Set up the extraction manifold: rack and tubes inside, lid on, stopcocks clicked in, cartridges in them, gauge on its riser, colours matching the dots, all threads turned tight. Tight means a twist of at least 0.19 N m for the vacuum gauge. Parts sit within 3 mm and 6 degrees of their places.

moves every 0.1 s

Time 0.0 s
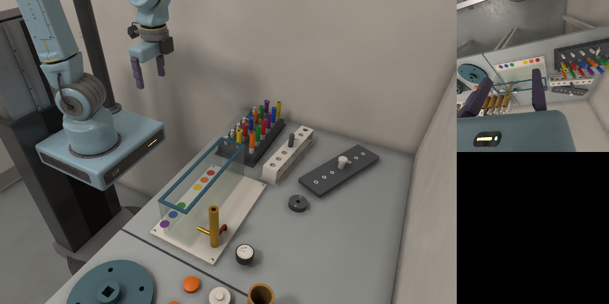C538 R457592446500600500549500587072e382515463

R500500500500500500496
R509503500500496500500
R522508500500491500494
R535513500500486500500
R543516500500482500495
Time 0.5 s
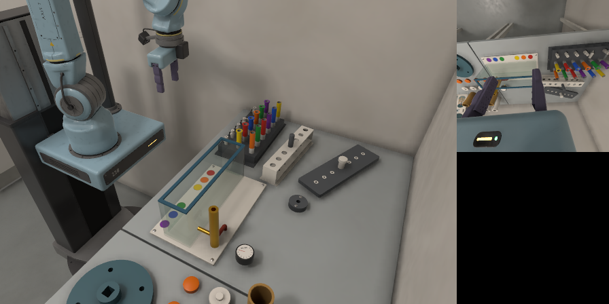C538 R468596446500600500534500594061e392514462

R547518500500480500500
R548518500500480500495
R548518501500479499500
R548518501500479499495
R548518500500480499500
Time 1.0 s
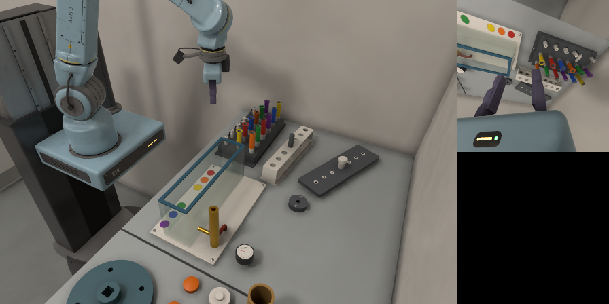C538 R494606446500600500495500600047e420519460

R549518499500480500494
R548518500500480500500
R548518500500479499495
R548517500500479499500
R549517500500480499495
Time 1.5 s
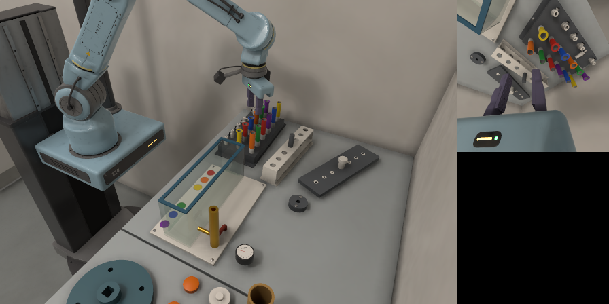C538 R521616445500600500458500591034e445530456

R549518500500480499500
R548518500500479500497
R544521499500479500500
R540526500500479499500
R529527500500482499500
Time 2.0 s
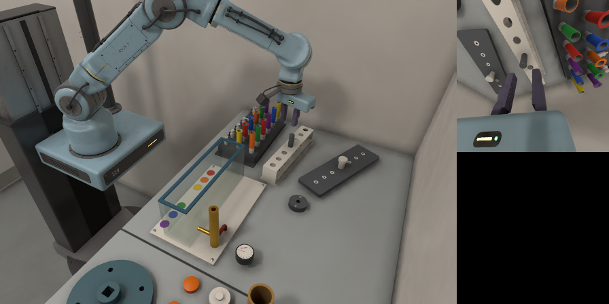C538 R545628445500600500426500567028e467548452

R515526500500485499500
R505518500500491499500
R501507500500497500500
hold
hold
hold
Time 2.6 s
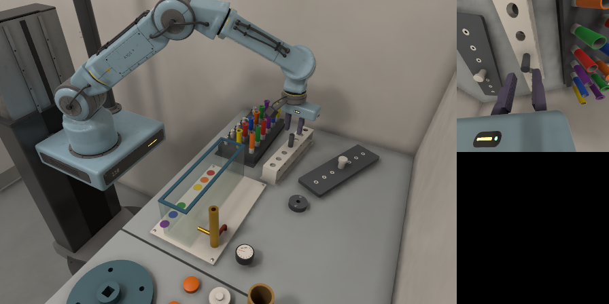C538 R547634445500600500419500559028e471554450

R500510499
R500520499
R501523500
R501520500
R502515499
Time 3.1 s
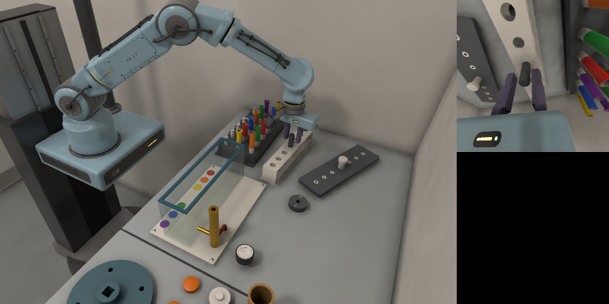C538 R547643445500600500419500559028e474558450

R503510498
R502505498
hold
hold
R500500500500500500472
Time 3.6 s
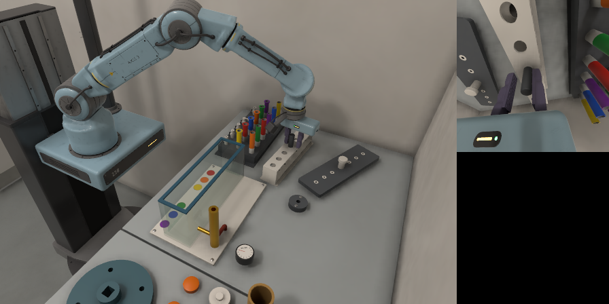C538 R548646444500600500419500559028e475559449

hold
hold
hold
hold
hold
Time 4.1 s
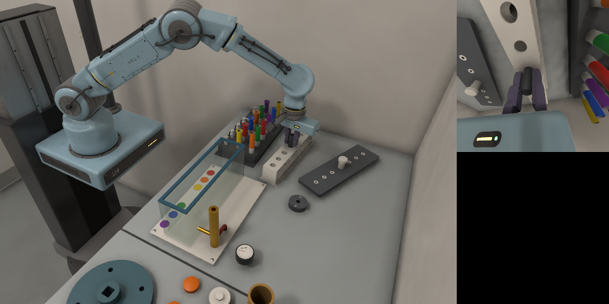C538 R548646444500600500419500559015e475559449

hold
hold
R500484500
R500467500500499500500
R498454498
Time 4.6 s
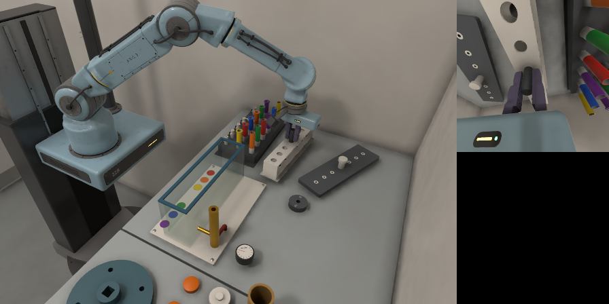C538 R548639444500600500419500558015e473557450

R494450495500498500500
R486450489
R478455482500498500500
R471465476500498500500
R465475472
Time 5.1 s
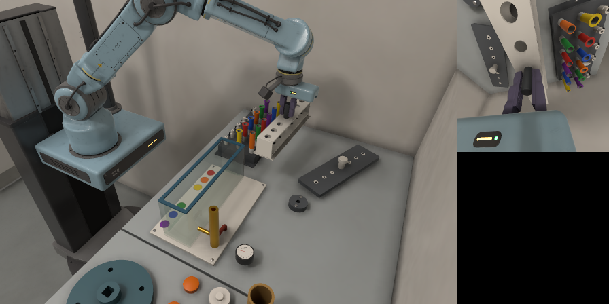C538 R539615436500600500417501556015e460543447

R461483469500499500500
R459489467500498500500
R459491467500498500500
R459491467e470482495
R458491466500499500500
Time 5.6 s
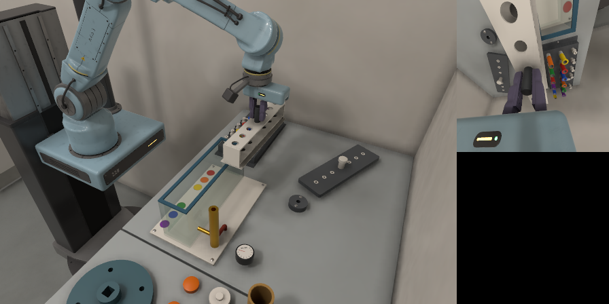C538 R518608421501600500415501553015e442531442

R459491467500498500500
R459491466
R459492467500499501500
R461497468500498501500
R464504470
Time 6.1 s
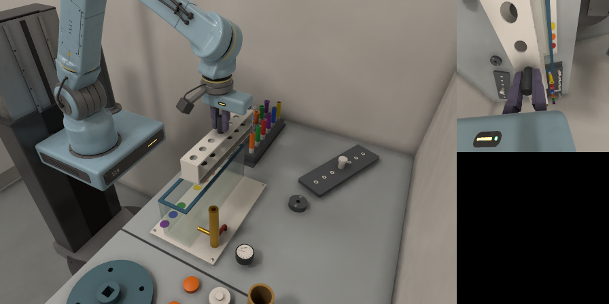C538 R493604401500600500414500551015e427524439

R476514481500499500500
R488520491500499500500
R497515497
R499504499
hold
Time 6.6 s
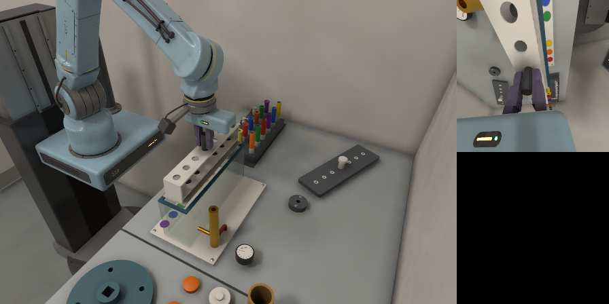C538 R486611395500600500413500549015e426524437

hold
hold
R501504500501500502500
R502508500503500503500
R502506499
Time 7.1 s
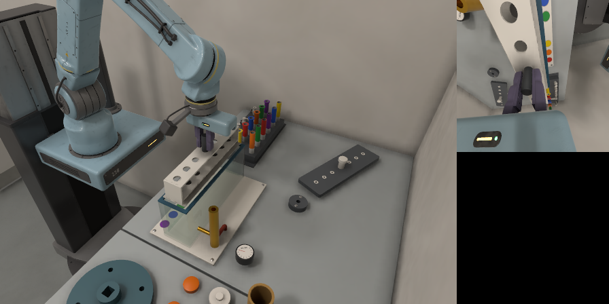C538 R487613396498600502413497549015e428525435

R501502498
R499501499498500498500
R499505501497500497500
R499513501
R500522501499500499500
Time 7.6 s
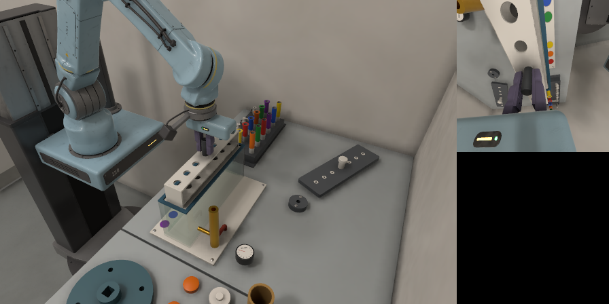C538 R486615395500600500413500549015e428525435

R500527500
R499528500
R500530500
R500529501
R500528501
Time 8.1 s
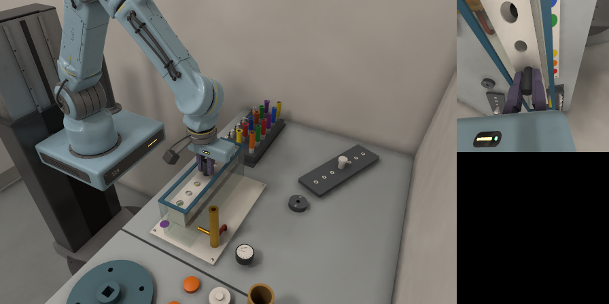C538 R486632396500600499413501549015e434530431

R499526501
R500519500
R500512500
R500506500
hold
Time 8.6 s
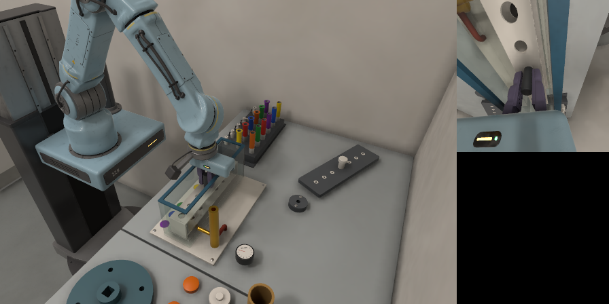C538 R486642396500600499413501550015e438533427

hold
R500500500500500500510
R500500500500500500507
hold
hold
hold
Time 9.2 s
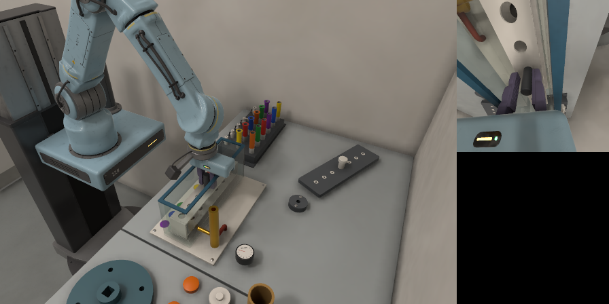C538 R486642396500600499413500550022e438533427

R499495501
R497487502
R498476501
R501468502
R506470509
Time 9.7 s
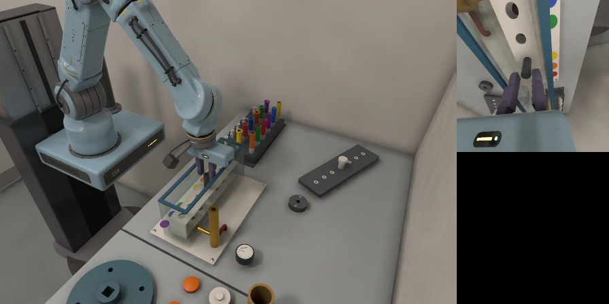C538 R486632396500600499413501550022e433529431

R511477518
R518489528
R523498536
R526502541
R527502543
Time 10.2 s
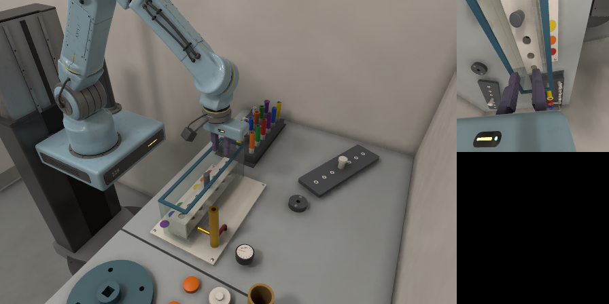C538 R496627412500600499413501550022e435528439

R528502543e517504518
R527502543e518505519
R527502542
R526502542
R524503537
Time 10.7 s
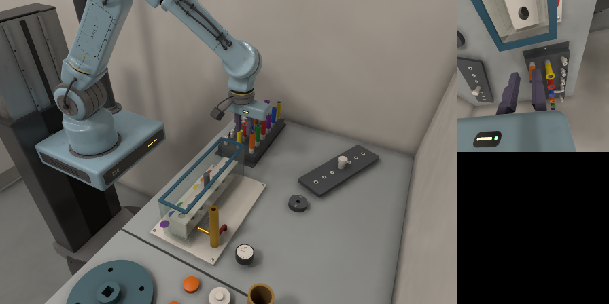C538 R512628436500600499413500550022e445531448

R519505530
R512511518
R507515510
R503511504
hold
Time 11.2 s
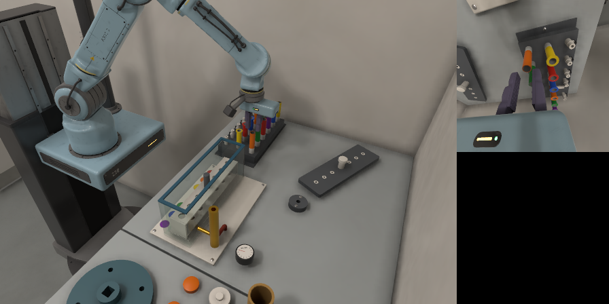C538 R518633445500600499413500550022e452535451

R499500500
hold
hold
R500511500
R500520500
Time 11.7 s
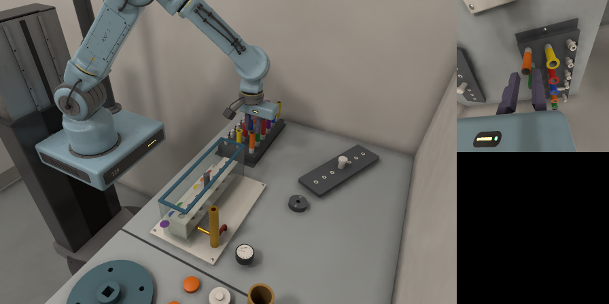C538 R518636445500600500413500549022e452535451

R501520499
R502512499
R502506499
R501502499
hold
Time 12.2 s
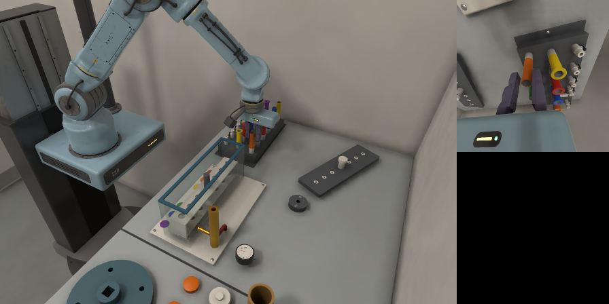C538 R518641445500600500413501550022e456538450

R500500500500500500490
hold
hold
R500500500500500500495
hold
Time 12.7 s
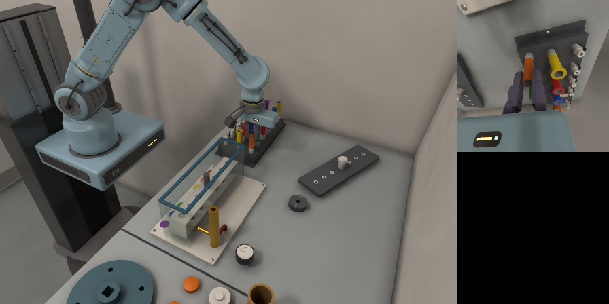C538 R518641445500600500413500550015e456538450

hold
R500486500
R500470499
R498458497
R496454494
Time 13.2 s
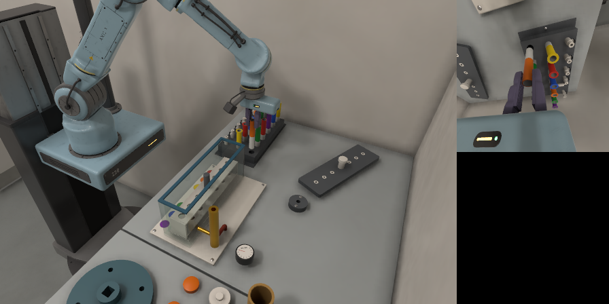C538 R518627444501600499413501550015e450534451

R492454488
R487457481
R482465473
R477472467
R475481463
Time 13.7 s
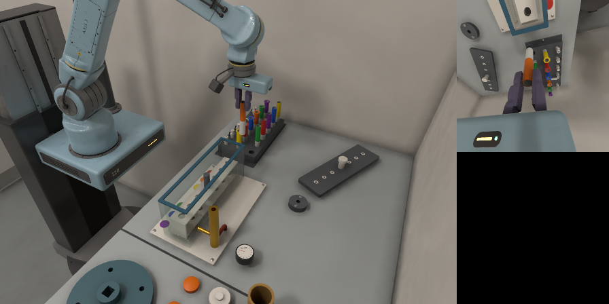C538 R508607431501600500413501550015e436526449

R474490461
R475503462
R477515466
R483527475
R489534485
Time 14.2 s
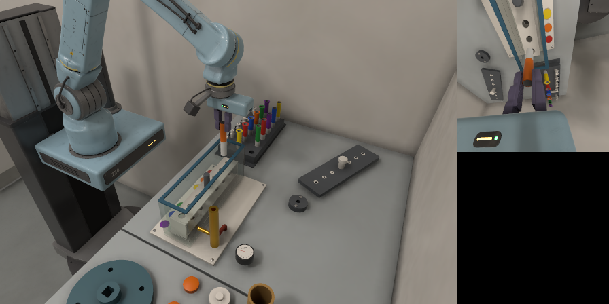C538 R496614413500600500413500550015e430524443

R495533493
R498526497
R499514499
hold
hold
hold
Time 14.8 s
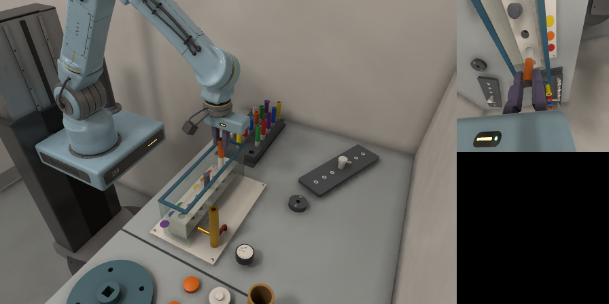C538 R495623412500600499413500550015e434527440

hold
R501509500
R501518499
R501524499e514508498
R500525500e514508498
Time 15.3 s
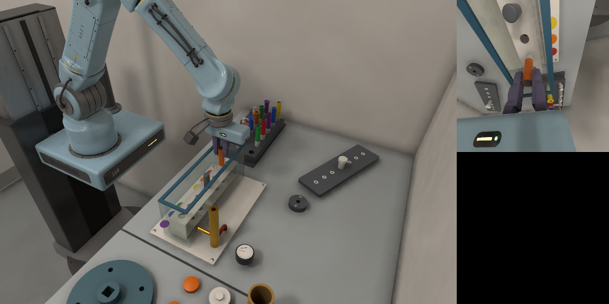C538 R496631412500600500413500550015e438529439

R500521501
R500515500
R500508500
hold
hold
hold
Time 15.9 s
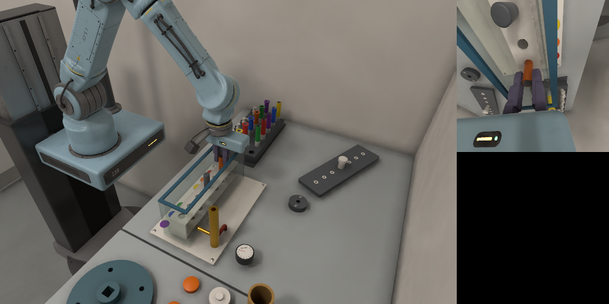C538 R496637412500600499413501550015e441531438

R500500500500500501510
R500500500500500501507
hold
hold
R499497500
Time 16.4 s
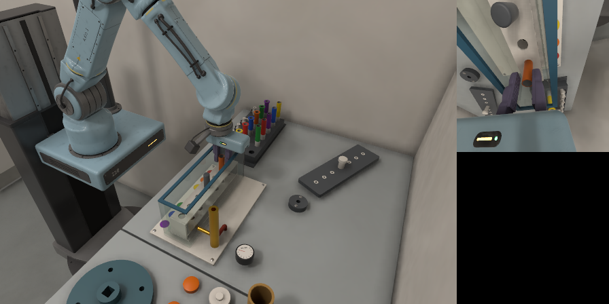C538 R496637412499600499413500550022e441531438

R498492501
R499483502
R501474503
R506474509
R512483520
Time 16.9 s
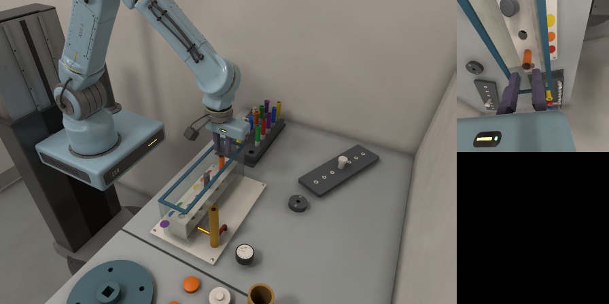C538 R496627414500600499413500550022e437528441

R519493530
R524499537
R527503541
R527504542
R527504542500500499500
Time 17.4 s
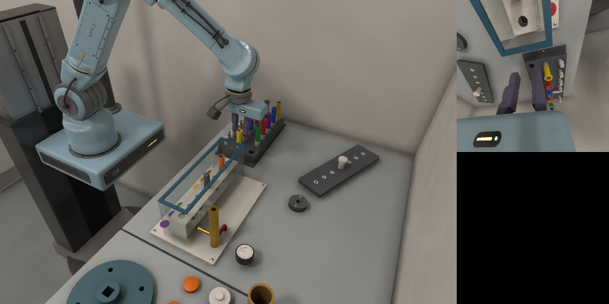C538 R509626434499600499413500550022e443530448

R527504541
R525504538
R521505533
R515509524
R509514515
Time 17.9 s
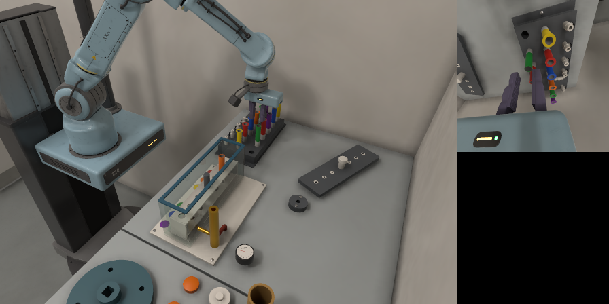C538 R522629453500600499413500550022e453535455

R504514507
R502507502
hold
R500500500
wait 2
R500510500
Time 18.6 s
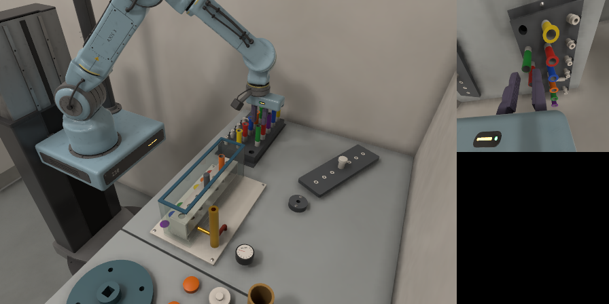C538 R523633455500600500413501550022e455537456

R500520500
R501520499
R502513499
R502506499
R501502499
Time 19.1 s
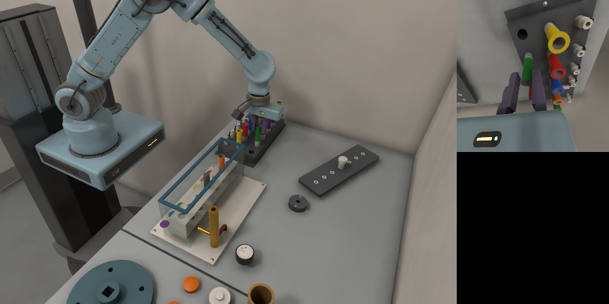C538 R524641454500600500413500550022e459540455

hold
R500500500500499500490
hold
hold
hold
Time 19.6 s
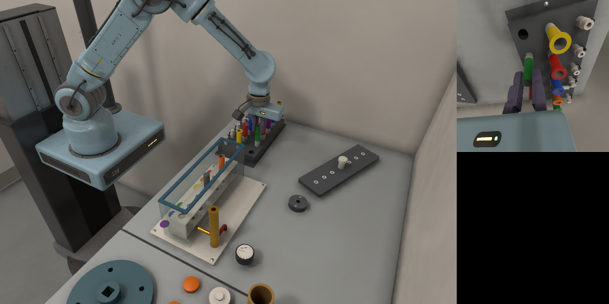C538 R524641454500600499413501549015e459540455

hold
R500500500500501500495
hold
hold
R500485500
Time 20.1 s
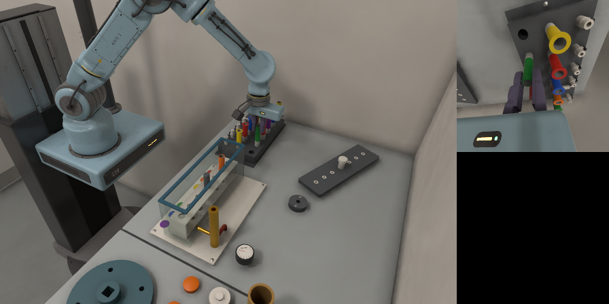C538 R524640454500600500413500550015e459540455

R500469499
R497456496
R495453492
R490454483
R485460474
